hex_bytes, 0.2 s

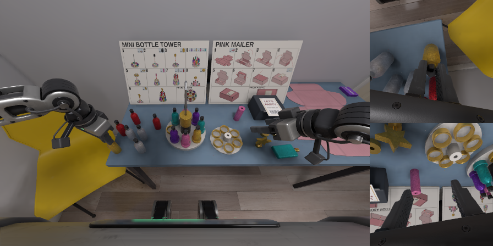R 267 344 251, -28 79 55, -89 0 -45, 61. L -285 397 224, 0 100 0, -92 0 39, 16. Base. Head 0 53. Camera 488, 0 80 61, 100 0 0

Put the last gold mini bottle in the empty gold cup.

8008008008008008007288007FF7FE800800800EBD800800800800800
